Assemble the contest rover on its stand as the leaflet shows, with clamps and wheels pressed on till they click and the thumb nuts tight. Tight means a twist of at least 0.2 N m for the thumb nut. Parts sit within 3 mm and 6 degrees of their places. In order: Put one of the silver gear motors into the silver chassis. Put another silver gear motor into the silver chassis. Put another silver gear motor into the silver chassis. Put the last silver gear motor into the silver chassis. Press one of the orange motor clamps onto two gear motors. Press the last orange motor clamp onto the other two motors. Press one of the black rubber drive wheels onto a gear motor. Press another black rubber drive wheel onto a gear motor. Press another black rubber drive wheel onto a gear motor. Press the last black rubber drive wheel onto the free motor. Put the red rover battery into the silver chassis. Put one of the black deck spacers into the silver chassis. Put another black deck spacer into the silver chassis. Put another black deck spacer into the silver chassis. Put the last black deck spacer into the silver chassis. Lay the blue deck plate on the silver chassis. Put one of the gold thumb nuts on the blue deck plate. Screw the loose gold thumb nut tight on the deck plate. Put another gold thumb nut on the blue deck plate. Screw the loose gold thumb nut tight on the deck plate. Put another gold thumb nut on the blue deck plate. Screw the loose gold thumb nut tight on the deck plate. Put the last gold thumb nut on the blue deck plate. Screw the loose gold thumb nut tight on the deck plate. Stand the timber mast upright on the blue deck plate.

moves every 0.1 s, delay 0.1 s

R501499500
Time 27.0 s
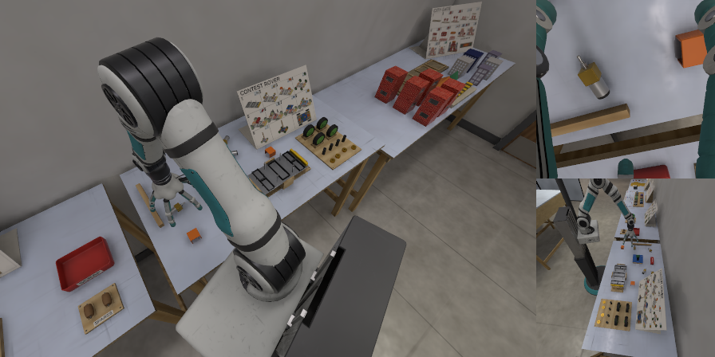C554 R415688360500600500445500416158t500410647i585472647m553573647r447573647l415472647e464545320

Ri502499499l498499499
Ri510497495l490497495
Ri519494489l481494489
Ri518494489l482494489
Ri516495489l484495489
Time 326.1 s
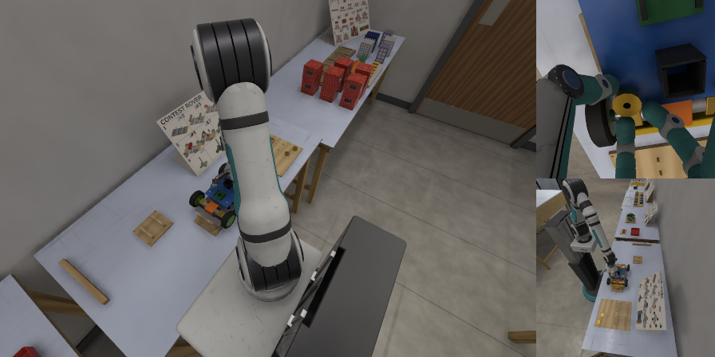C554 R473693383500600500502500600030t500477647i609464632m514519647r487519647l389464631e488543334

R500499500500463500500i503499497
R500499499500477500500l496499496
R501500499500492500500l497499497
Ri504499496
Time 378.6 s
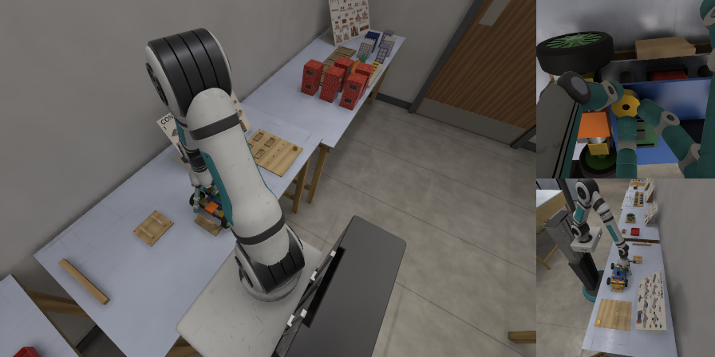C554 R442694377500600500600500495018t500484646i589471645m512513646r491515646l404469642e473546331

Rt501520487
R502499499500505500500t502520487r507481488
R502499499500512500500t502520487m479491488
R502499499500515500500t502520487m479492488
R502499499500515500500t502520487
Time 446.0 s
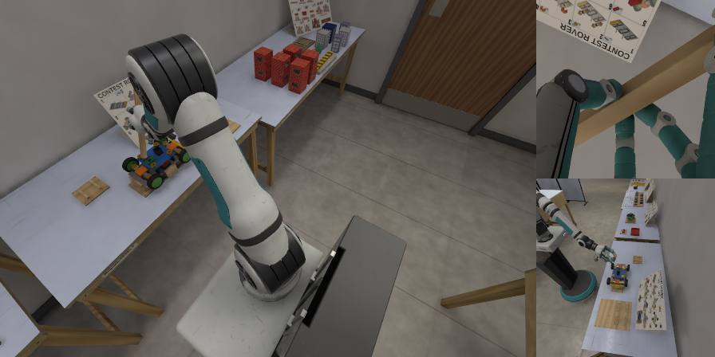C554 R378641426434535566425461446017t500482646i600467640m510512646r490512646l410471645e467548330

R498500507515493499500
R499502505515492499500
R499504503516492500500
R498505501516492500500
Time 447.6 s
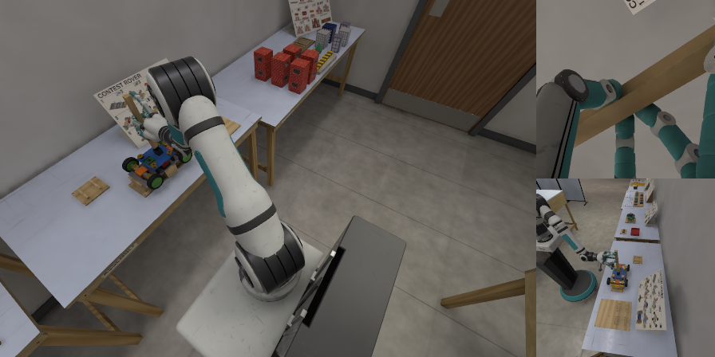C554 R375646427417502555445499417017t500482646i600467640m510512647r490512647l410471645e462562344

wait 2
R502502499501498500500m501488495
R503505498501496499500
R503507499
R502507499
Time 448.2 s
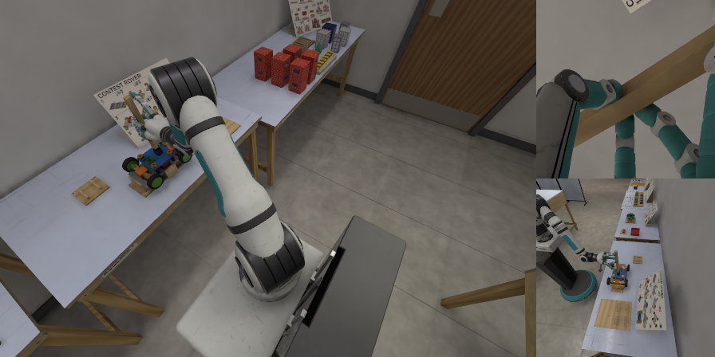C554 R376648427415502552448501415017t500482646i600467640m510512647r490512647l410471645e463563346

R502507499
R501506499
R501503500
hold
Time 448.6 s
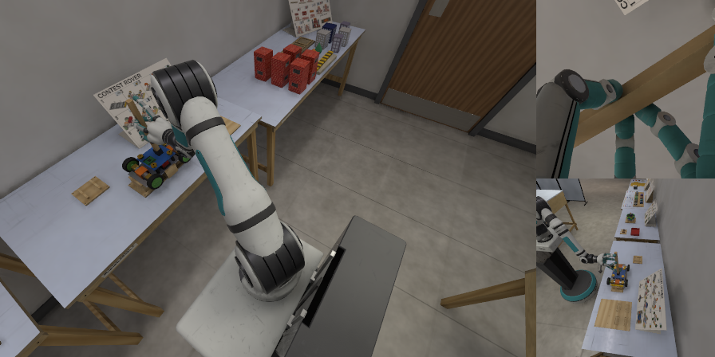C554 R376651427415502552448501415017t500482646i600467640m510512647r490512647l410471645e462565347

R501499499
R501499499
hold
R501501499
R501507499
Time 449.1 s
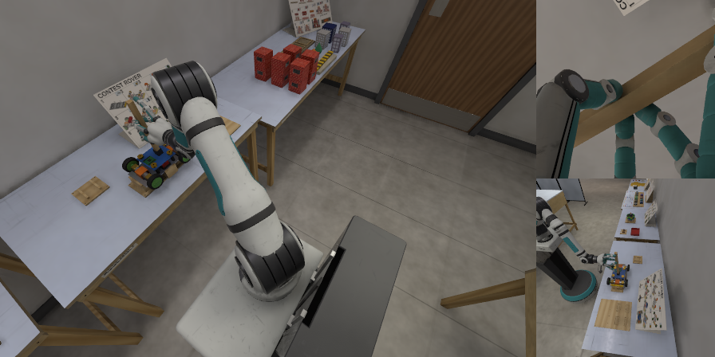C554 R376651427415502552448501415017t500482646i600467640m510512647r490512647l410471645e462565347

R501511499
R501513500
R501510500
Rm500488494r498487494
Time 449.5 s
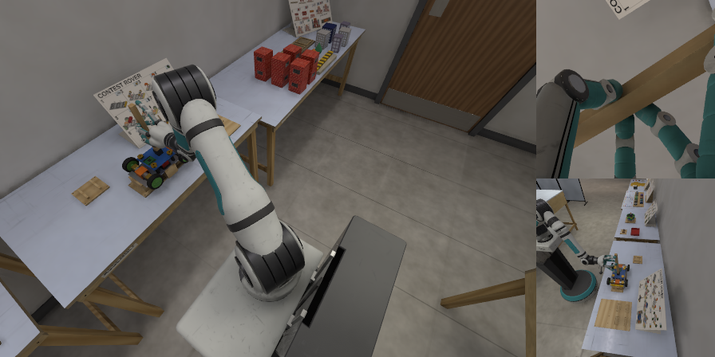C554 R376656427415502552448501415017t500482646i600467640m510512647r490512647l410471645e460569349

R501500499
hold
hold
R501499499t500511494m499493497r501493497
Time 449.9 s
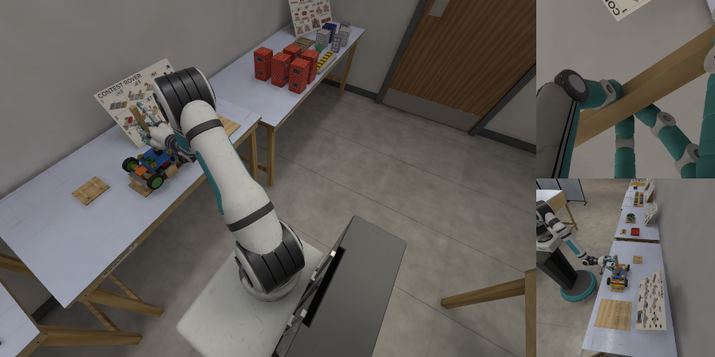C554 R376657427415502552448501415017t500482646i600467640m509512646r490512646l410471645e460569349

R501498499t500502499m500499500r500499500
Rt500499500m501500500r499500500
Rm501500500r499500500
Rt500500499m501501500r499500500
Rt500500499r498501500
Rt500496499m503503499r496503499
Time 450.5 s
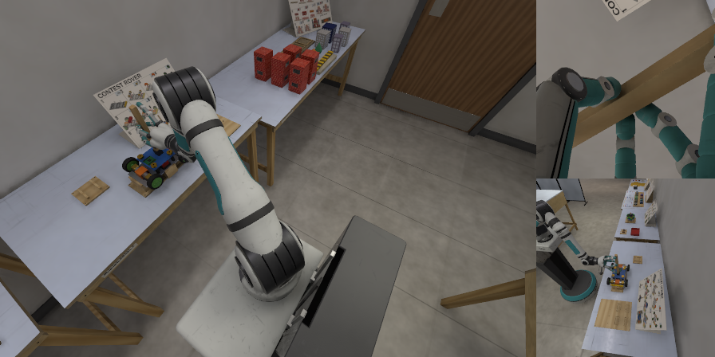C554 R376657427415502552448501415021t500479646i600467640m510514647r490514647l410471645e460569349

Rt500491500i506498495m506508499r493509499l489496494
Rt500491501i509497493m506508500l485495491
Rt500495501i510497492r497506501l482494488
Rt500500501i508498493l488496491
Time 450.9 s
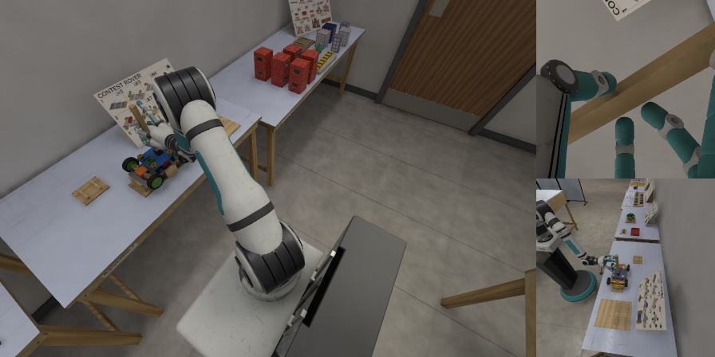C554 R376657427415502552448501415038t500471646i606465635m515521646r484521646l399468639e460569349

R502499499l491497493
R507499496i503499497
R513498492i504499496l497499497
R521496487i504499496
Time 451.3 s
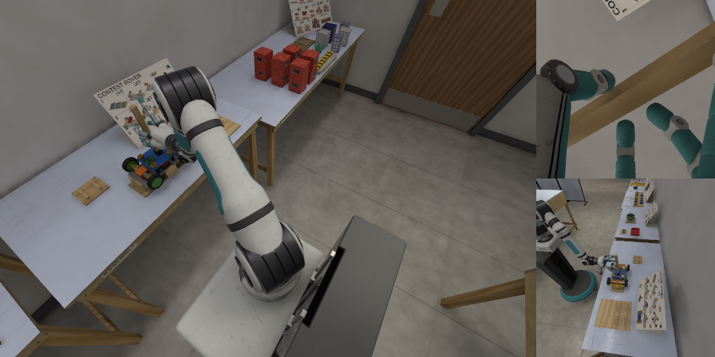C554 R378657426415502552448501415040t500472647i610464632m516522646r484523647l388464630e462568349

R526495484
R528493483i502499498
R527491483
R527491483
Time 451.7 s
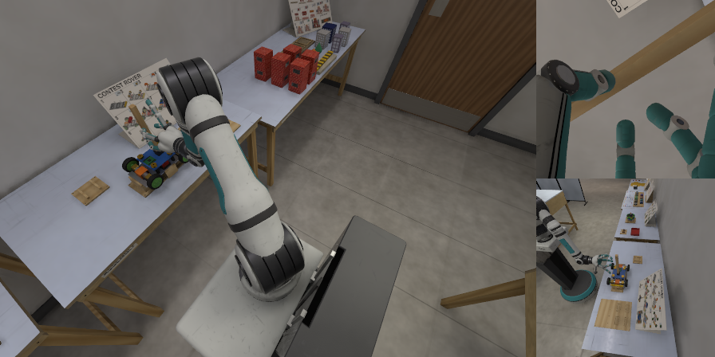C554 R389655419415502553447501415040t500472647i610464632m517522646r484522647l388464629e467561347

R525492484i504499496
R521493488
R514494491
R507497495
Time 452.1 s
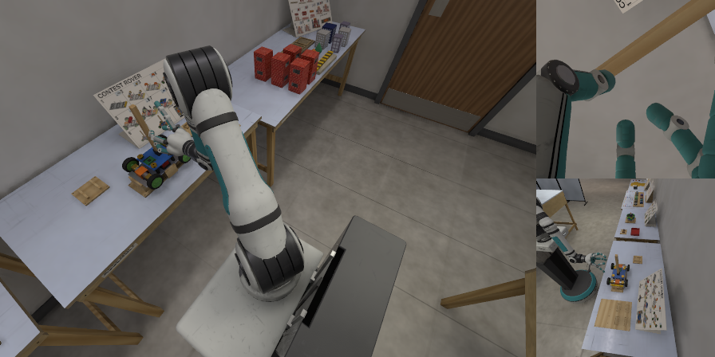C554 R398651414415502553447501415040t500472647i611464631m517522646r484522647l388464629e472556344

hold
hold
hold
hold
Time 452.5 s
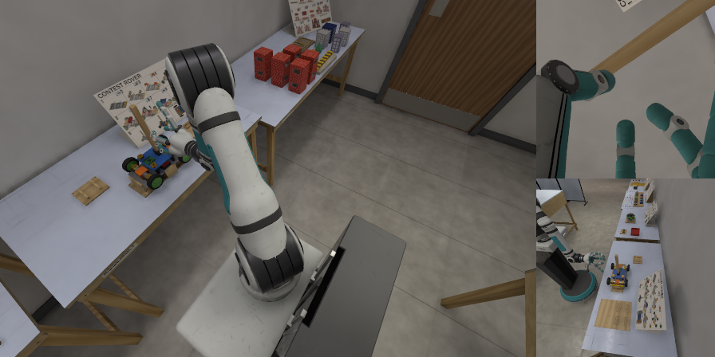C554 R399651413415502552448501415040t500472647i611464631m517522646r484522647l388464629e472556344

R502499499
hold
hold
hold
hold
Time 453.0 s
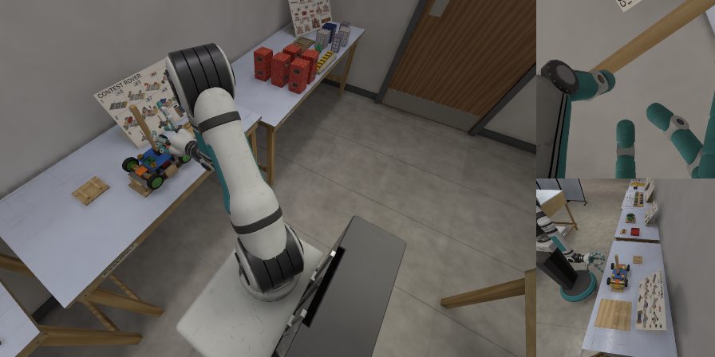C554 R400651413415502552448501415040t500472647i611464631m517522646r484522647l388464629e472556344

hold
hold
hold
hold
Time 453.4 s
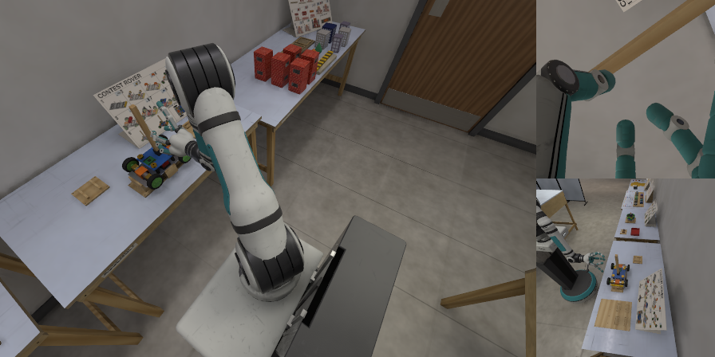C554 R399651413415502552448501415040t500472647i611464631m517522646r484522647l388464629e472556344

hold
hold
hold
hold
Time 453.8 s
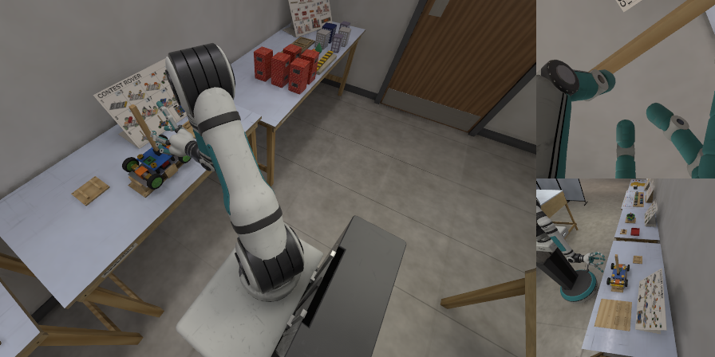C554 R399651413415502552448501415040t500472647i611464631m517522646r484522647l388464629e472556344

done
